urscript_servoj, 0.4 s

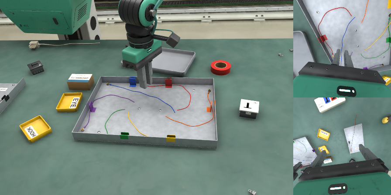R joints 109 1 -88 74 -72 97 -105, 567 113 219, 0 0 -100, 0 -100 0, 110. L joints 1 116 -16 122 105 -64 91, 406 496 51, 1 1 -100, 92 -40 0, 14. Torso joints 536. Camera 1012 693 490, -75 -25 -61, -25 96 -8
servoj([1.9027, 0.0182, -1.5373, 1.2974, -1.2612, 1.6949, -1.8370]) # right
rq_move(0) # right
servoj([0.0131, 2.0280, -0.2839, 2.1261, 1.8375, -1.1164, 1.5917]) # left
rq_move(223) # left
set_torso([0.536])

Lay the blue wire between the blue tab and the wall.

servoj([-0.0026, 2.0207, -0.2779, 2.1258, 1.8272, -1.1112, 1.6022]) # left
